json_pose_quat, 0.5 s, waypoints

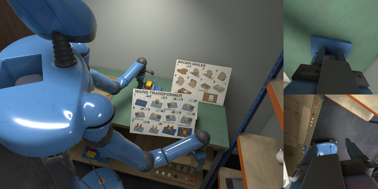R 590 -242 891, 0 0 -100, 0 -100 0, 94. L 554 500 912, -1 0 -100, 58 81 0, 38. Base. Camera 34 -693 1936, 31 69 -65, 92 -38 4
{"right": {"position": [0.590, -0.242, 0.891], "rotation": [0.000, 1.000, 0.000, 0.000], "gripper": 0.094}, "left": {"position": [0.554, 0.500, 0.912], "rotation": [0.003, -0.306, -0.952, 0.000], "gripper": 0.038}, "base": [0.000, 0.000, 0.000]}

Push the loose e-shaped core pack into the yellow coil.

{"left": {"position": [0.567, 0.491, 0.912], "rotation": [-0.001, -0.307, -0.952, 0.001]}}
